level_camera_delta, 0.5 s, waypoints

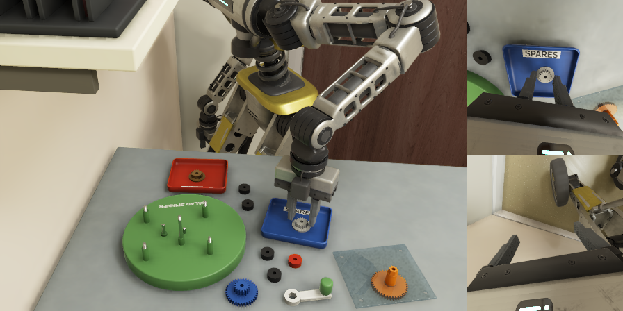R -88 1073 1535, 0 100 0, 45 0 -89, 110. L 140 662 727, 0 100 0, 90 0 -44, 33. Base. Camera 1532, 0 58 82, 100 0 0

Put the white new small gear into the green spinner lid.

R500500500 L500509500
